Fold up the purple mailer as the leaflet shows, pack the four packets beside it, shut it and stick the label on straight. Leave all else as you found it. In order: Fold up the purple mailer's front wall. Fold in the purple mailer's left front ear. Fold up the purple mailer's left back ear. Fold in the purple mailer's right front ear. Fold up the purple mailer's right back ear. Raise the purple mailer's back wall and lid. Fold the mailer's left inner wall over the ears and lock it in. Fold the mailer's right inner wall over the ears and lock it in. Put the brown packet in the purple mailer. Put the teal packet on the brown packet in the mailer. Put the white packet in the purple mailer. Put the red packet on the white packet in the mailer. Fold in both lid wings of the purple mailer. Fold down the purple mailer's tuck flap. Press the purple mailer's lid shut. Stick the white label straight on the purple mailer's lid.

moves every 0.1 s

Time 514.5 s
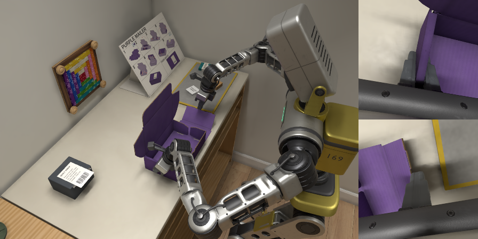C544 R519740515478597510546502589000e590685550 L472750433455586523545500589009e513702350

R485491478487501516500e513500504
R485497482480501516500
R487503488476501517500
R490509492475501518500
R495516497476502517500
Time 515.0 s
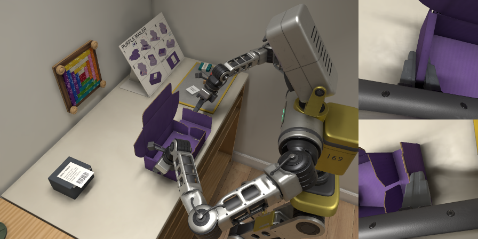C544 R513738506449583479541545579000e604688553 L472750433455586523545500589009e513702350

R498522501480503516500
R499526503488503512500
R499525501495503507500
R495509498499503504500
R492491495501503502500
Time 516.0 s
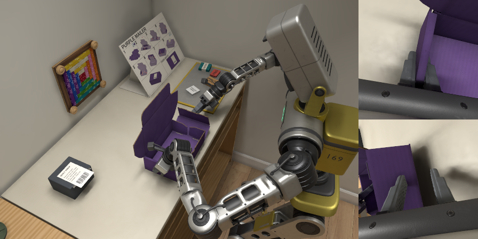C544 R511741504431565469534567566040e612693553 L472750432455586522544500590009e513702350

R495499498
R489496492499500500500e489499499
R482492486
R480491482500500499500
R481493480501500498500
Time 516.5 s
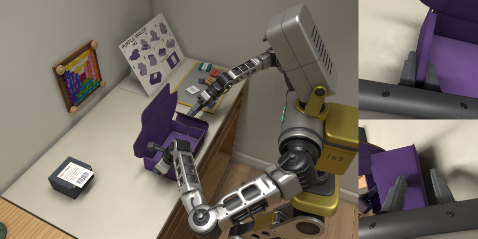C544 R507738500430564468533568566040e606693552 L472750432455586522544500590009e513702350

R483495480505500496500
R484497480510500494493
R485499480513501493500
R486500482513501493500
R490502489509501495500
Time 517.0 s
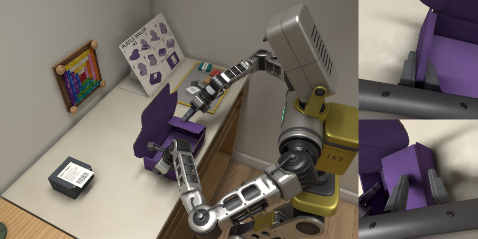C544 R500734488437575479538554575033e589695547 L472750432455586522544500590009e513702350

hold
hold
R496503502501500499500
hold
hold
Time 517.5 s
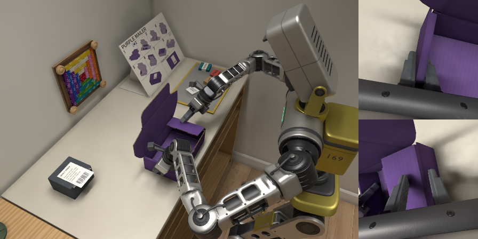C544 R500734487438576481539551577033e586695546 L472750432455586522544500590009e513702350

R491506496507501499512
R486509491514500499522
R485513490519500496500e464498480
R489516492521501493494e462495477
R494519496521500491500
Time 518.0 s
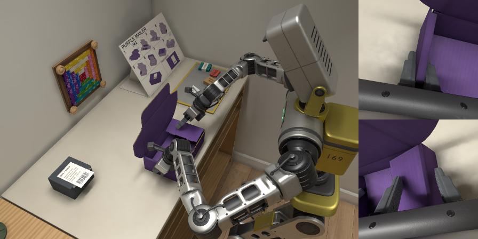C544 R496738483442581500541529587049e573695538 L472750432455586522544500590009e513702350

R497522502520500491506
R501521508516500492500
R503518512511500494485
R503519512507501496500
R501519507504501498460
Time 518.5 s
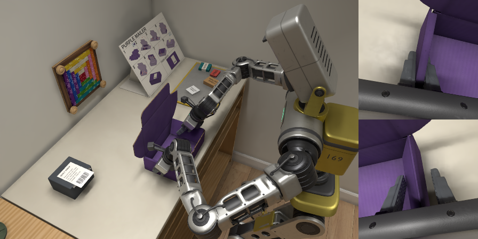C544 R497747486451585521542502591041e566695532 L472750432455586522544500590009e513702350

R500516505502500499468
R500515506
R499514503500499500495
hold
hold
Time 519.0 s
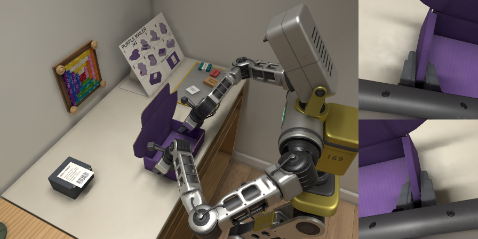C544 R497748487452585523543500590009e566695532 L472750432455586522544500590009e513702351

R498514502
R499518503
R499523504
R500527505
R500531506
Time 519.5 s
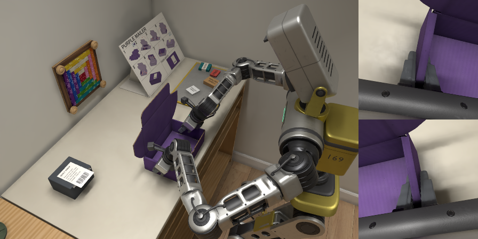C544 R497748487452585523544500590009e566696532 L472750432455586522544500590009e513702351

R500531506
hold
R500528506
hold
R500526506501499501521 L496523498501500503521
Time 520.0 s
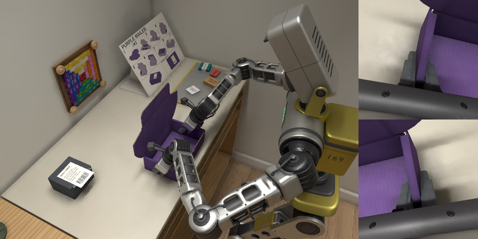C544 R497749487453586522544500590009e566696532 L472750432455586522544500590009e513702351

R499515504 L497512500
R497502502 L498500502501499504500
R496488502 L497487503503499505500
R496476502e501486505 L498475503e498489496
R499461502 L499462501502501503500
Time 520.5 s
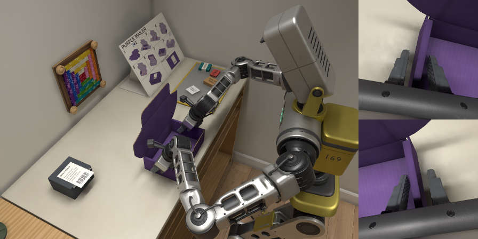C544 R497745487454586522543500590030e566693533 L471745433453586522543500590030e512700351

R505455504500500501527 L501455498499503501514
R518464513498502496500 L504459492495509498500
R532478523496505493540 L508467485490516495518
R538490534495507492524 L509475480487522494500
R538497541495507492500 L509480478485526493518
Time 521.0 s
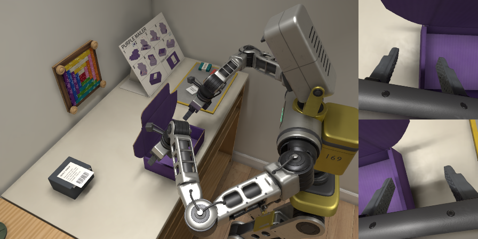C544 R509729497461590521549500587081e575685542 L474725427462591520562508578062e511689347

R532502548497506494500 L504483477485527493500
R524504554498505497500 L497483478486527494500
R520506557499505498500 L489485480487528496500
R519506557500505499500e546492514 L481487482489530497505
R518506557500505499500 L472488484491531498500
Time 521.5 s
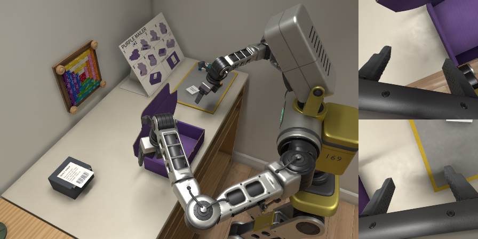C544 R522730523469593521557501582081e601683553 L472716416479597512591515538085e510681346

R518505557500505499500 L466489486492531500500
R518506558499505499500 L463490487493531500500
R519506558499505499500 L462490487493531500505
R519506557500505499500 L462489486493532501500
R518505557500505499500 L465490487493530501500
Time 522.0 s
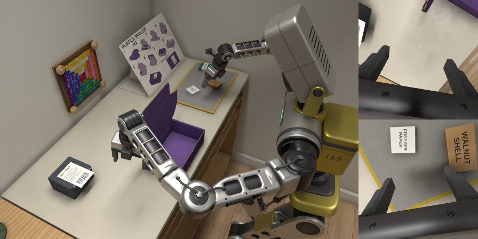C544 R533733557473594522565500576081e619680555 L451709408487599508595515474090e507675354

R518505557500505499500 L478494492495518501500
R517505553500504499500 L492499498498506501500
R511503533500503500500
R504501511 L500501500500500500500
hold
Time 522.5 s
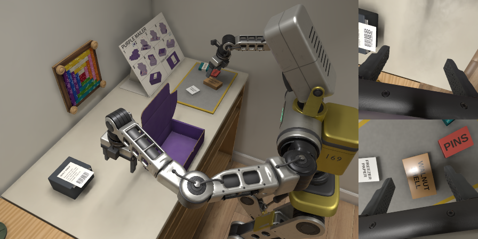C544 R540735579475594523569500572081e625679554 L445707406487599506590514458090e506673358

hold
hold
hold
R500500499 L500500499
R500499498 L501499499
R501499499 L501499499
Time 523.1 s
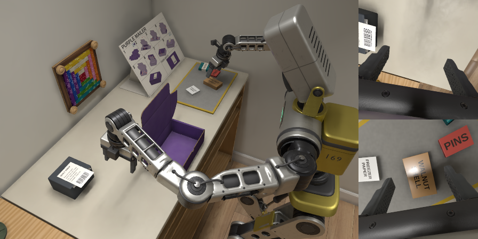C544 R540734578475594524569500572081e625679554 L445707406488599506590514458090e506673358

hold
hold
hold
R501514497500498500500
R503526495500497500500
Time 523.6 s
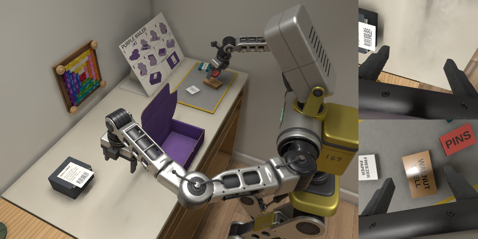C544 R540738577475594523568500573081e625680554 L446707406488599506590514458090e506673358

R503527497500498500500
R501522499500499500500
R500519499
R500516499500500500471
R500510500
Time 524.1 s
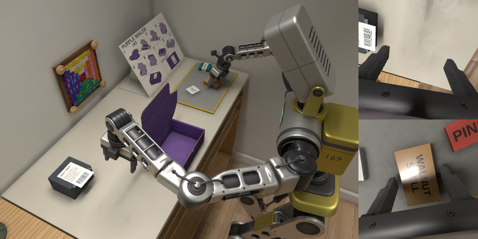C544 R541749576475594523567500574056e625682554 L446707406488599506590514458090e506673358

R500504500
hold
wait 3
R500482500
R499464497
R495461486500498500500
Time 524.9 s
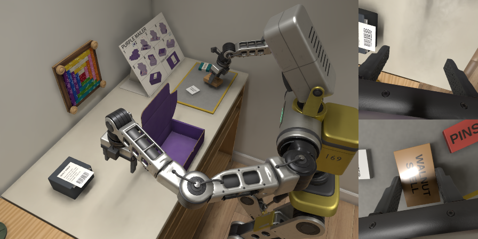C544 R541741576475594523567500574054e626680554 L446707406488599506590514458090e506673358

R490471472500497500500e496492502
R484482458500496500500e488497501
R481490448500494500500e482501502
R480495443500494500500
R479494443500494500500
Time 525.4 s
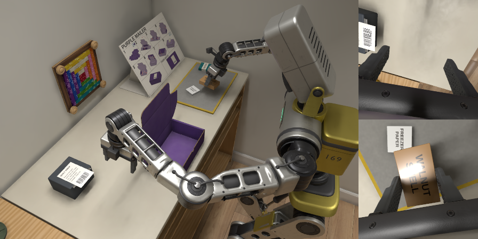C544 R532732553473594521560500580054e618680555 L446707406488599506590514458090e506673358

R479494443500494500500 L500500500
R479494442500494500500
R479494442500494500500
R479495443499494500500
R478495444499494500500
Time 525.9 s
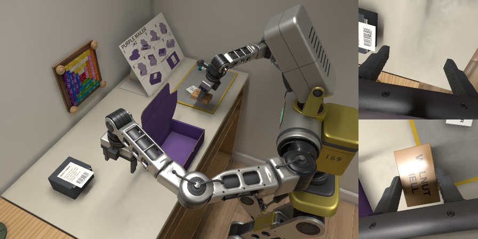C544 R521729521471594518551500586054e597682552 L446707406488599506590514458090e506673358

R478495444500495500500
R477496444500495500500
R475497444499496500500e451499472
R474497445499497500500e453497468
R474498446500498500500
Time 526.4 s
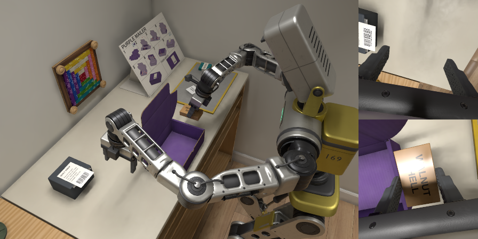C544 R508727491470594515544500590054e570683538 L446707406487599506590514458090e506673358

R473499446
R471499446500499501500
R470499447
R471501449
R473506454
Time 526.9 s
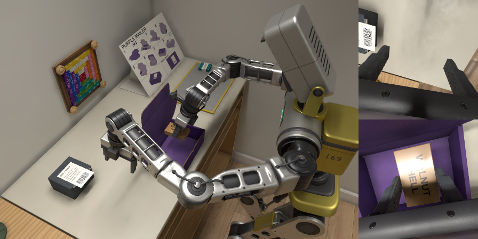C544 R492727462469594515543500590054e549683513 L446707406487599506590514458090e506673358

R476513461
R482524473
R487534483
R491539492
R494538496
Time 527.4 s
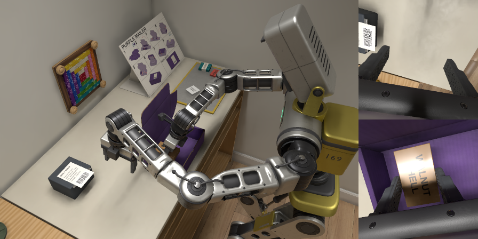C544 R483741448469594515543500590054e544689497 L446707406488599506590514458090e506673358

R496531499
R498522499
R500511500
hold
hold
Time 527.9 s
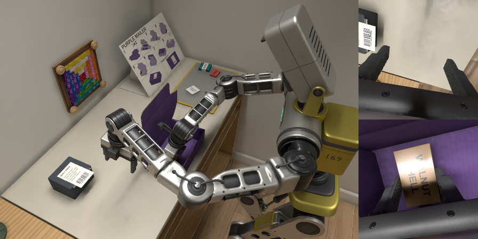C544 R482750448469594515542500591054e545693495 L446707406487599506590514458090e506673358

R500501501500500499514
R500499501
R501488500
R502475500
R504462501
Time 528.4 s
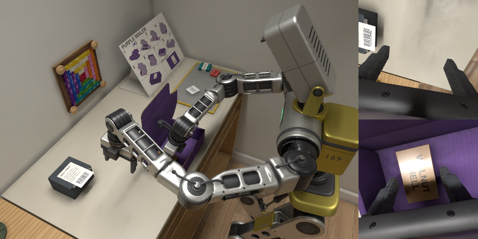C544 R482745448469594515542500591068e545691496 L446707406488599506590514458090e506673358

R507455504
R513460515500500501500
R519471528501500502508
R525485541501499502500
R530496550501498502505
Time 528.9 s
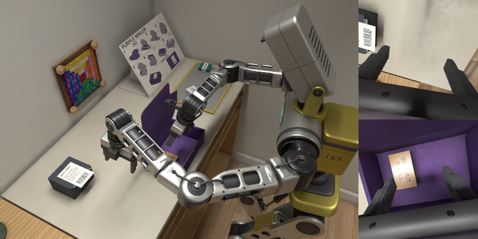C544 R491728459467593515542500591076e548683511 L446707406488599506590514458090e506673358

R532501555501499502500
R532501556501499502505
R531502557501499501500
R529503558501499501500
R525503558501499501500
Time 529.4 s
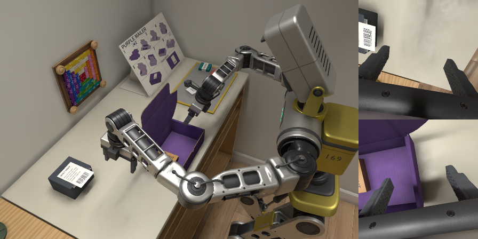C544 R508728489462591516539501592086e571684539 L446707406488599506590514458090e506673358

R523503558501498501500
R520503559501498501500e557496529
R517503561501499501500e556493523
R514504562501499501500e552494516
R512504562501499501500e548494511
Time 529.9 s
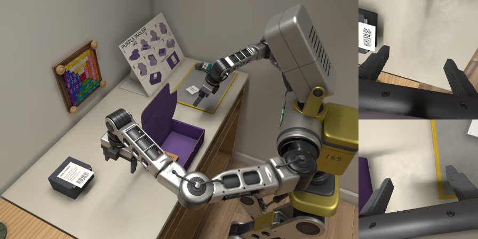C544 R518729522460590516536500593086e600682553 L446707406488599506590514458090e506673358

R511504562500498501500
R510504563
R509504563501499500500
R510504563501498501500
R510504563
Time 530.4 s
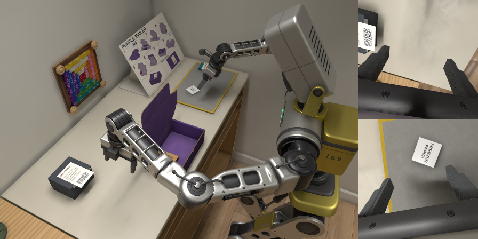C544 R524732556458590514533501594086e619680555 L446707406488599506590514458090e506673358

R510504563501498501500
R510505563
R510505563501498501500
R509504562
R509504561501499500504
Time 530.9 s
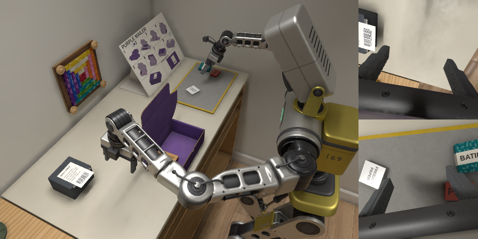C544 R529734591456589514531501595086e619681555 L446707406487599506590514458090e506673358

R509504556501499500500
R508503550501498501500
R506503539
R503502520
hold
